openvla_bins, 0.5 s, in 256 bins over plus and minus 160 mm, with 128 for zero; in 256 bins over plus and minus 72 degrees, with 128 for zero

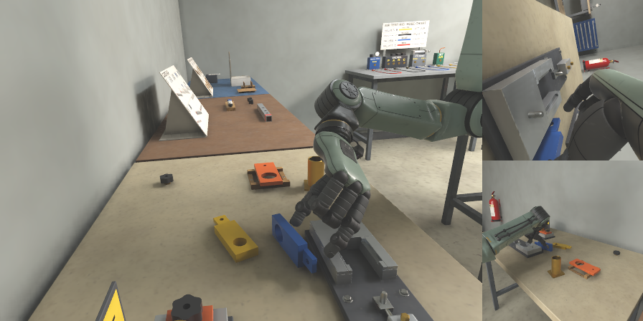R 120 116 513, -53 85 3, 30 21 -93, 61, tips 19 2 149, 19 110 150, 8 53 90, -14 48 79. Camera 351, -6 -93 -35

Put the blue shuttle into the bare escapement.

119 144 131 128 129 128 141 128 127 128 128 129 128 128 128 128 128 128 128
